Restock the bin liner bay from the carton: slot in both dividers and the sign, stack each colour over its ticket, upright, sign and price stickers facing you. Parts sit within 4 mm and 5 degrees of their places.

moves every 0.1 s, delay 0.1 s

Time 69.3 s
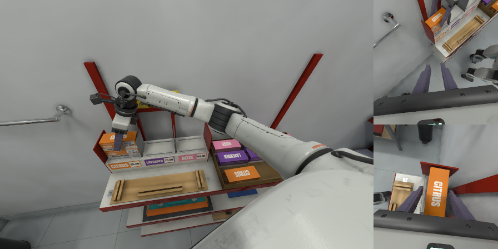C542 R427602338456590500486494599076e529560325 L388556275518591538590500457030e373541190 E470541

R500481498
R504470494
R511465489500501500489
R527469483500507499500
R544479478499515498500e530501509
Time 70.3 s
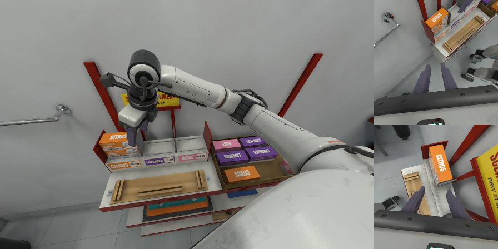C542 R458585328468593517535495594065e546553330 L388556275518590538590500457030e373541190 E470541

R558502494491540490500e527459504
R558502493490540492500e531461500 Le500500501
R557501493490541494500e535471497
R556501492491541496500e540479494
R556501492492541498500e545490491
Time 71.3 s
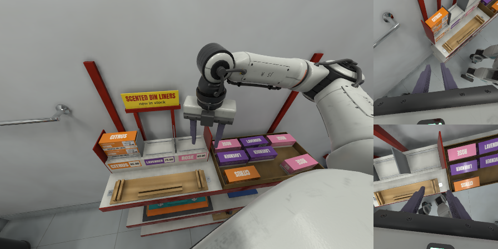C542 R519586321504600508596499471065e590532324 L388556275518591538590500457030e373541190 E470541

R551510495503542498500
R547518495502541497500
R542527495502540497500
R537539495501537499500
R533549495500531500500
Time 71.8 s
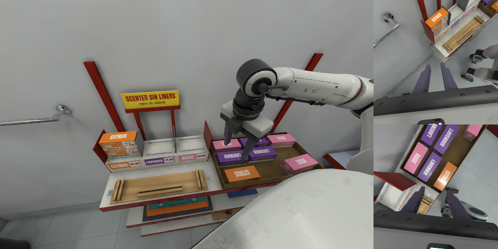C542 R545594318513599507548500412065e611537308 L388556275518590538590500457030e373541190 E470541

R528553497500520500500
R521550498500510500500
R512538499501504500500
R505525500
R501512500
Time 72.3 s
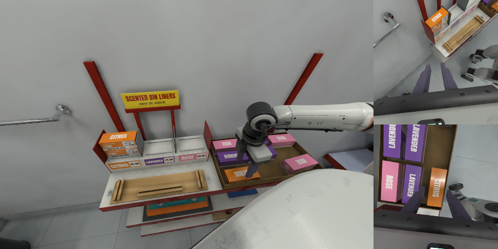C542 R559619317514599502516500401065e620540296 L388556275518591538590500457030e373541190 E470541

hold
hold
hold
hold
R500505499499500501500
R500511498
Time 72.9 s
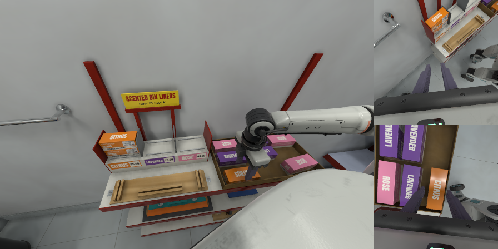C542 R559622317514599502516500401065e620540296 L388556275518591538590500457030e373541190 E470541

R502517498500501501500
R502518499
R502512500500500500500
hold
hold
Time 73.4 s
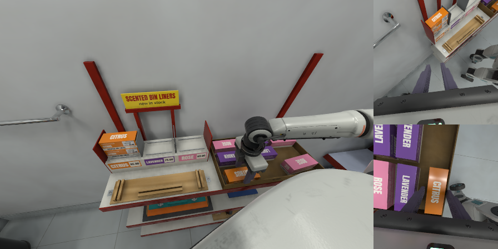C542 R559630316513599502515500401065e620541297 L388556275518591538590500457030e373541190 E470541

R500500500500500500481
hold
hold
hold
hold
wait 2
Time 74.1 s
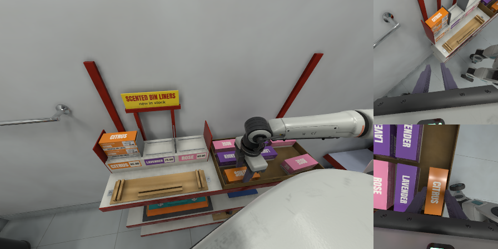C542 R560630316513599502515500401053e620541297 L388556275518591538590500457030e373541190 E470541

hold
R501490500
R501479500500500499500
R498461500500499499500
R492448500500496500500
R475448500500485501500
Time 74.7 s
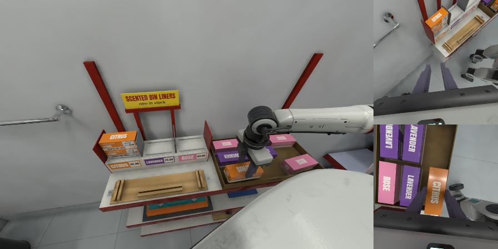C542 R559618316513599502517500401053e621539295 L388556275518591538590500457030e373541190 E470541

R458457501499473503500
R449472500496465506500e473498537
R447483499493461509500e474496530 Le499498498
R447488498491460512500e475497526
R449489496489460512500e473500525
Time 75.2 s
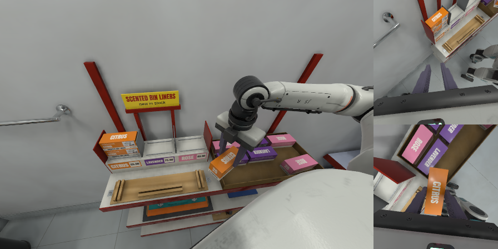C542 R536600316502600499568498427053e611538309 L388556275518591538590500457030e373541190 E470541

R451489495487460509500e465500530
R452489496487459507500e455500532
R452488497489459504500e444499532 Le500500499
R453488497492458502500e436499529
R453488499497458501500e432496522
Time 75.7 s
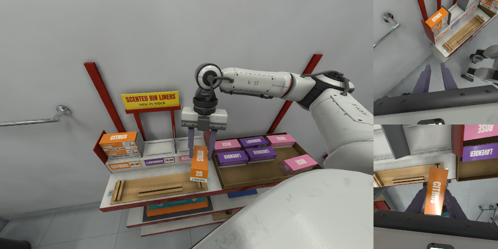C542 R509595313500597475600499495053e588539325 L388556275518591538590500457030e373541189 E470541

R453489501502458502500
R453489502507458504500e438485507
R452488503510458507500e448477501
R452489504512459510500e459483498
R451489504511460513500e469490497
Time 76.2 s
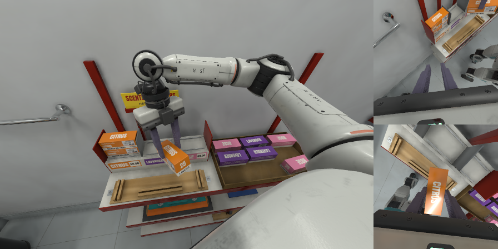C542 R483588314510599489573500568053e553532332 L388556275518591538590500457030e373541190 E470541

R450490504509461514500e474494496
R448489503506460514500
R444488501503460512500
R440487500501463509500
R440489504501473505500
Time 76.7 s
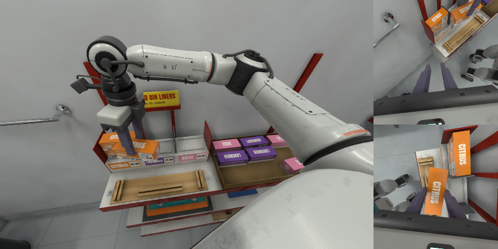C542 R454582315490599500507501600053e536529329 L388556275518591538590500457030e373541190 E470541

R444493509501484503500
R459497511500493502500
R475500510500498501500
R488501507
hold
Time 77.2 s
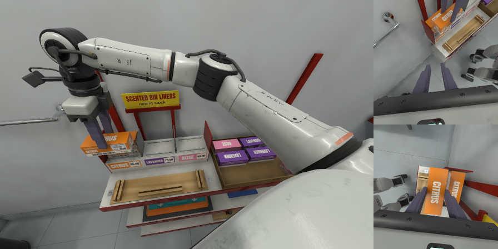C542 R432580319487599497485501599053e515528320 L388556275518591538590500457030e373541190 E470541

hold
hold
hold
R499500508
R497501518
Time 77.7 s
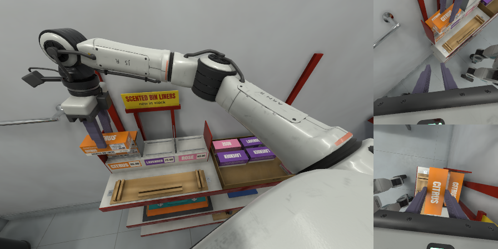C542 R432580320486599498486500599053e515528320 L388556275518591538590500457030e373541190 E470541

R495502530
R494503537
R495505533
R497508522
R498509512
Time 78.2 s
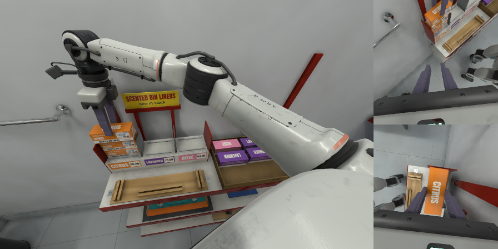C542 R429582336487599497486501599053e510528317 L388556275518591538590500457030e373541190 E470541

R499509506500500501523
R499506502
hold
hold
hold
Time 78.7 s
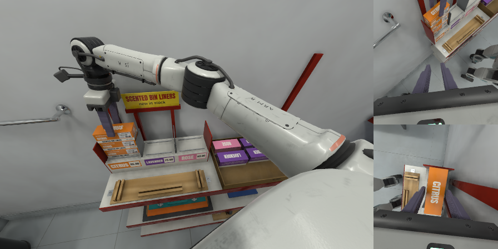C542 R429585338486599497486501599073e509530316 L388556275518591538590500457030e373541190 E470541

hold
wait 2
R502491498
R506483497500501500491
R520480494500503500500
R535483491500505500500
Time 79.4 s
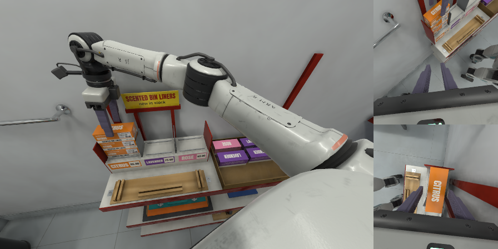C542 R430581337486599497486501599076e510528317 L388556275518591538590500457030e373541190 E470541

R549489493500514501500
R559496498500524502500
R563500502500533502500
R561501503499539502500
R558501503500542502500
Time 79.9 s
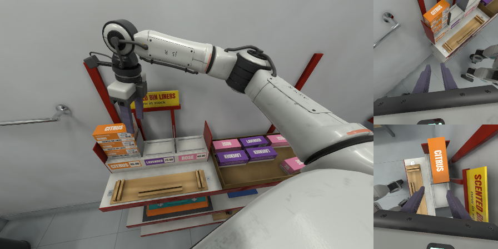C542 R456577335483598504520499598067e541528330 L388556275518590538590500457030e373541190 E470541

R558501503501543502500
R558501503501543502500
R559500504501543501500
R559501504501544500500
R559501503502544500500
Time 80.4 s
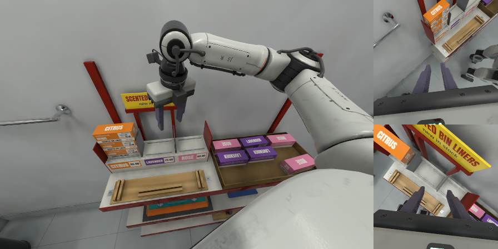C542 R488577337487597519584501554067e569528330 L388556275518590538590500457030e373541190 E470541

R560501503503543500500
R560500503503543499500e533497487
R560501502502543499500
R559503501502543499500
R554509500502543498500e524499486
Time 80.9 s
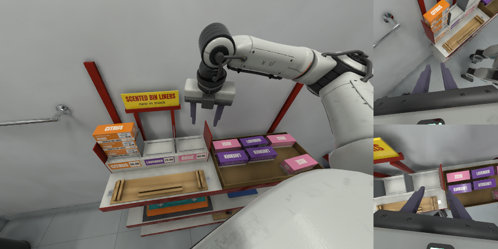C542 R520577339506596527597501477067e589528323 L388556275518590538590500457030e373541190 E470541

R548516500502544497500e518499489
R539525499502543497500
R532535498501542497500
R525547498501539497500
R520557497501535497500
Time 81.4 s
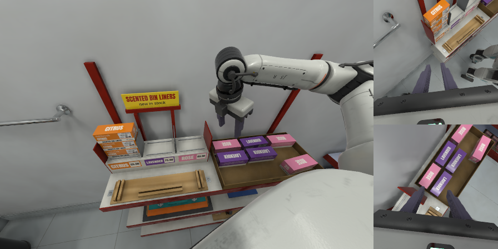C542 R544588339528595517551500414067e599531318 L388556275518591538590500457030e373541190 E470541

R516561498501525498500
R513559499501514499500
R508547499500506500500e500511500
R503532500500502500500e499506501
R500516500e499502501
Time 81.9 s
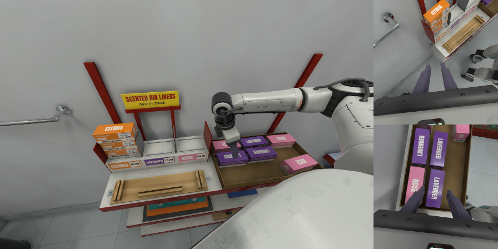C542 R552619338536593504513499401067e599540318 L388556275518591538590500457030e373541190 E470541

R500506500
hold
hold
R501505499500500501500
R503512499
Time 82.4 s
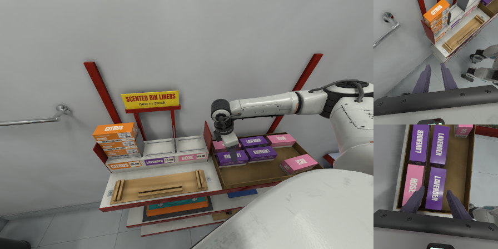C542 R552623338536593504512500401067e599541319 L388556275518591538590500457030e373541190 E470541

R508523499500500501500
R511529501
R509524501
R505514501
hold
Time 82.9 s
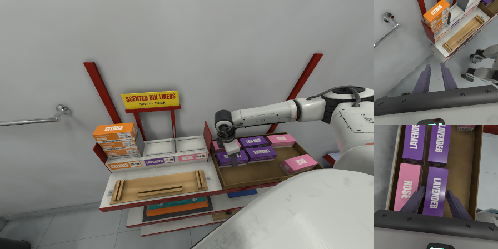C542 R556635338535594504512500401067e600544317 L388556275518591538590500457030e373541190 E470541

R501501500
R500500500500500500481
hold
hold
hold
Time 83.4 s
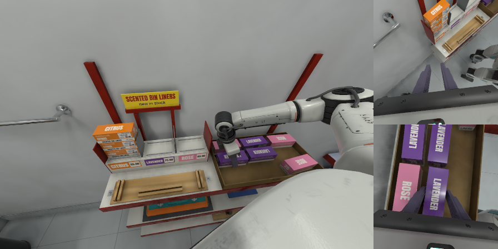C542 R556636338535594504512500401054e601545317 L388556275518591538590500457030e373541190 E470541

hold
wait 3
R501491502
R502480503500500499500
R502462502
R500447501500497499500
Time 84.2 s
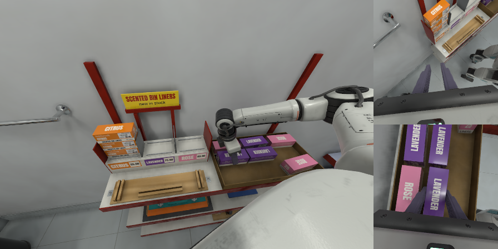C542 R557632338535594504512500401053e601544316 L388556275518591538590500457030e373541190 E470541

R498439501500488500500
R497438502499477499500
R495445503499467499500
R492455504499461499500e507488492
R487464504499459498500e507489494
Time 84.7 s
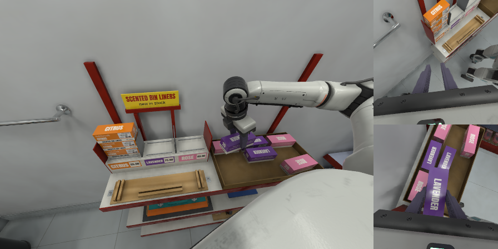C542 R555601340532594515543500410053e607537312 L388556275518591538590500457030e373541190 E470541

R481471504499458499500
R476477504499458499500
R471482504499458499500
R465488503499458498500
R460493503500458499500
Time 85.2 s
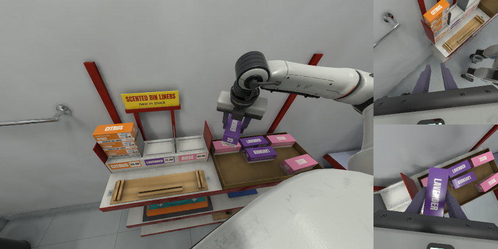C542 R544586342514593533594497467053e609533310 L388556275518591538590500457030e373541190 E470541

R457497502500458499500
R455499502500458499500e491494508
R454500502500458500500
R454500501501458500500
R454501500501458499500
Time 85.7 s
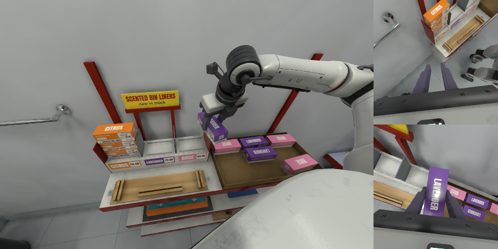C542 R521584343489593534590495544053e603531315 L388556275518591538590500457030e373541190 E470541

R454501500501458500500
R455501499501458500500
R455500498501458500500
R451500498501458500500e467498517
R447501499501461500500e460497518
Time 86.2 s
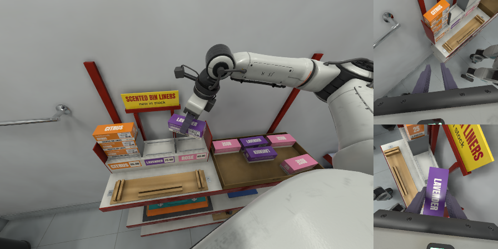C542 R496584342469593517531493595053e591531323 L388556275518591538590500457030e373541190 E470541

R446502500502471501500
R449502500502483501500
R461501500501492501500
R474501500
R488501501
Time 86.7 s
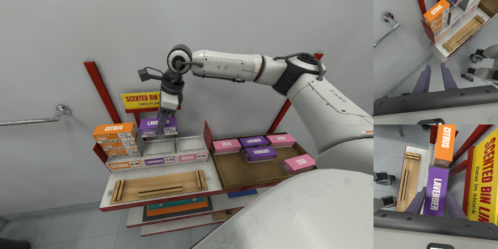C542 R469585341464593502486492599053e568530331 L388556275518591538590500457030e373541190 E470541

R497500501
hold
hold
R501507500
R500516501
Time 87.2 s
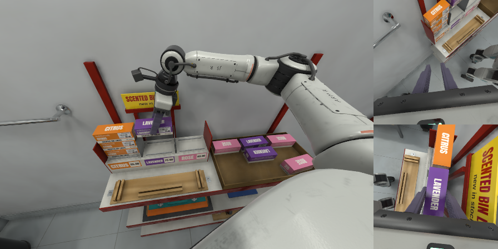C542 R466586342463593503486491599053e566531331 L388556275518591538590500457030e373541190 E470541

R500528501
R499537502
R499542501
R499541502
R500533502e498512500
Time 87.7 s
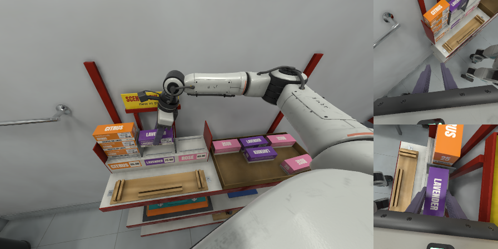C542 R466604342463593503486492599053e565538331 L388556275518591538590500457030e373541190 E470541

R500524501e498508500
R500516501500500500500e498506500
R500512501500500499523e499505500
R500506501e500501500
hold
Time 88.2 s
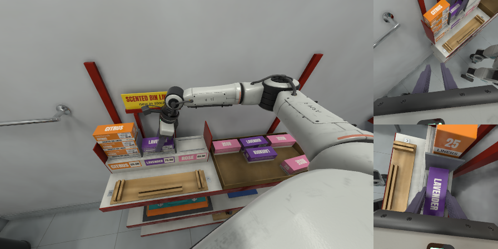C542 R465615343463593503486491599053e564543332 L388556275518591538590500457030e373541190 E470541

hold
hold
hold
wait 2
R500490500
R500479500
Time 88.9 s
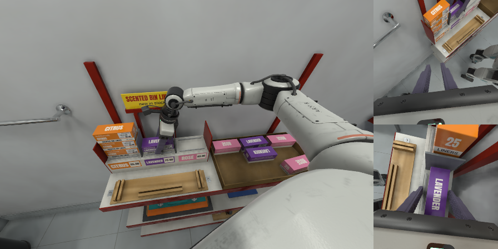C542 R466615343464593503486492599076e564543332 L388556275518591538590500457030e373541190 E470541

R501466499
R503459498500501500500
R513457496499507500500
R525460495499514500487
R541472498499526501500
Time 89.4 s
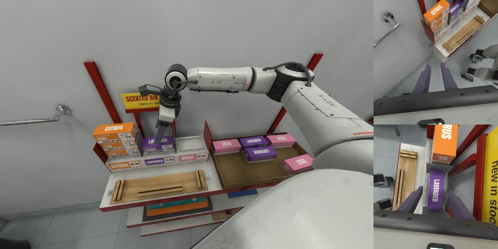C542 R470595342464593505493492599076e568535331 L388556275518591538590500457030e373541190 E470541

R553486501499537501500
R557495503499542500500e543492484
R556500504499543500500
R554501505499544501500
R555502505499544501500
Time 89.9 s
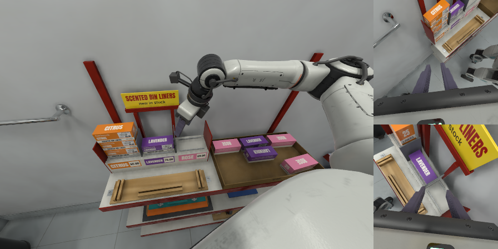C542 R498589343473592527560494580063e589530324 L388555275518590538590500457030e373541190 E470541

R556502504499544500500
R556502503499544500500
R556502503500544501500
R556505502500544501500e518501486
R555509501500544500500
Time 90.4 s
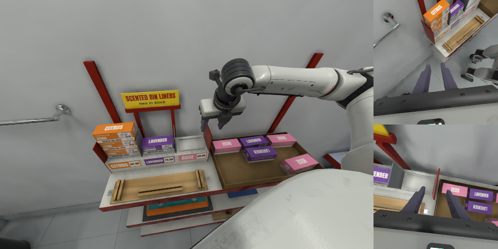C542 R528590345499592538599497510063e603533316 L388555275518590538590500457030e373541190 E470541

R553512500501544500500
R552516500501544500500
R551519500501544500500
R549522498501544500500
R548525498501543500500
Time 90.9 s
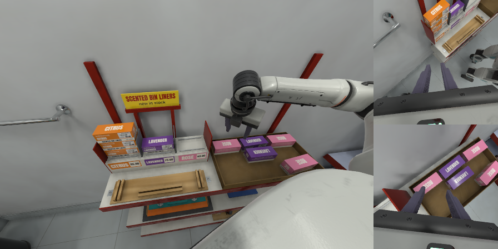C542 R556598345527592528575499433063e611536309 L388556275518591538590500457030e373541190 E470541

R551527498501541499500
R554530498501538499500
R553533499501529500500
R548534499501517500500
R531529500501508499500
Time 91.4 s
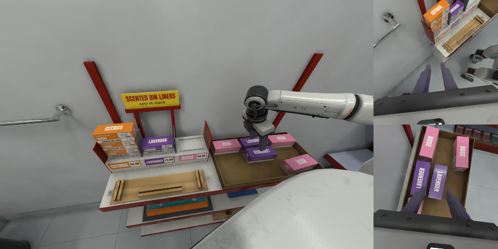C542 R584614344539592506517499402063e618539299 L388556275518591538590500457030e373541190 E470541

R512523500
R501513501
hold
hold
hold
hold
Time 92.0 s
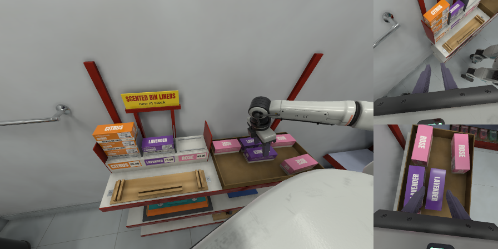C542 R590623344540591505513500401063e620540297 L388556275518591538590500457030e373541190 E470541

R501506499500500501500
R503513498
R508523499500500501500
R511529501
R510524502
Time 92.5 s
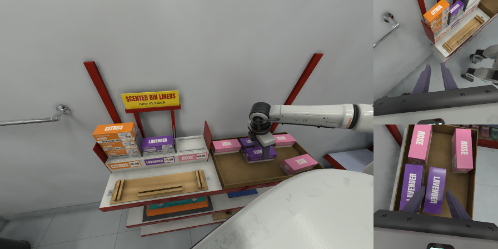C542 R592630344539592505513500401063e621540296 L388556275518591538590500457030e373541190 E470541

R506514501
hold
R500501500
R500500500
R500500500500500500485
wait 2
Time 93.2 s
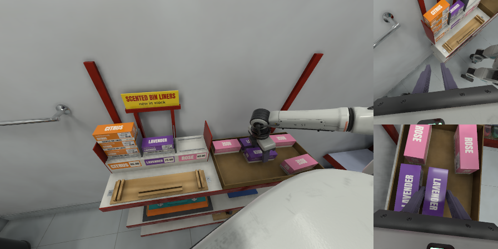C542 R595635344539592505513500401063e620541297 L388556275518591538590500457030e373541190 E470541

hold
hold
hold
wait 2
R501491501500500499500
R502479502
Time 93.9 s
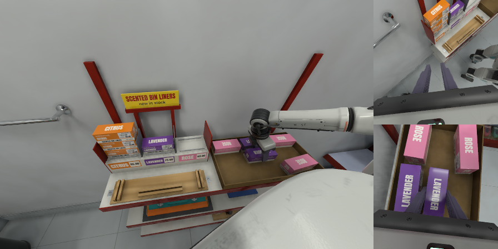C542 R595635344539592505513500401053e620541297 L388556275518591538590500457030e373541190 E470541

R500461502
R495447501500498500500
R483442500499488500500
R471445501499477499500
R461454502499467499500
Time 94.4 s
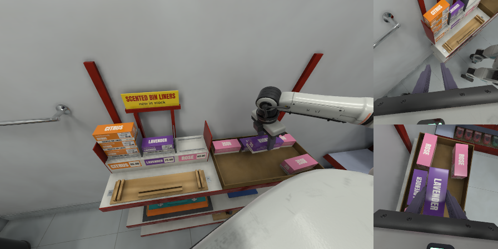C542 R590611345538592510526500403053e623539292 L388556275518591538590500457030e373541190 E470541

R455464503499460499500
R453471503499458499500
R453473502499458499500
R452475502499457500500
R451477501499457500500
